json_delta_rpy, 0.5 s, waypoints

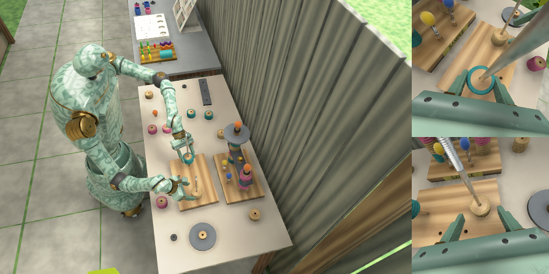R 588 -399 89, 59 25 -77, 39 -92 0, 74. L 568 -214 101, 34 -54 -77, -84 -54 0, 54. Base. Camera 686 -1022 1309, -2 62 -79, 100 3 0

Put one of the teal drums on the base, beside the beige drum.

{"right": {"position": {"x": 0.0, "y": 0.3, "z": 0.1}, "rotation": {"roll": 0.0, "pitch": -0.1, "yaw": -0.6}}, "left": {"position": {"x": -0.2, "y": -0.3, "z": -52.5}, "rotation": {"roll": -0.6, "pitch": 0.5, "yaw": 0.0}, "grip": 0.68}, "base": {"forward": 0.2, "left": 0.3, "turn_left": 0.0}}
